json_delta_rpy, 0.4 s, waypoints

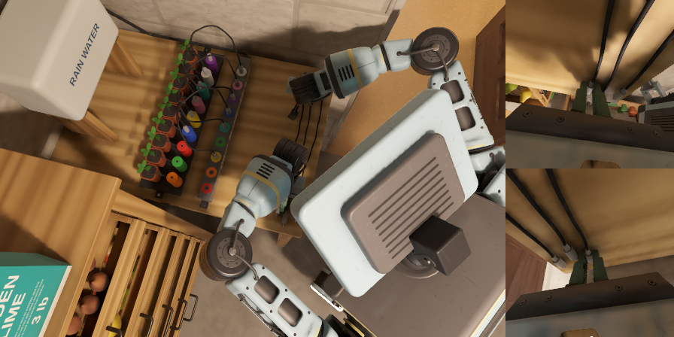R 600 -284 15, 23 -45 -86, 88 47 -1, 12. L 411 67 15, -24 45 -86, -88 -47 0, 12. Base. Camera 320 202 1030, 22 -16 -96, -73 -68 -5

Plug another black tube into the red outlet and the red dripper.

{"right": {"position": {"x": 5.2, "y": 26.2, "z": 51.9}, "rotation": {"roll": 13.3, "pitch": 6.8, "yaw": -10.3}, "grip": 0.00}, "left": {"position": {"x": 12.9, "y": 4.4, "z": 46.8}, "rotation": {"roll": -13.1, "pitch": -7.4, "yaw": 15.3}, "grip": 0.00}}
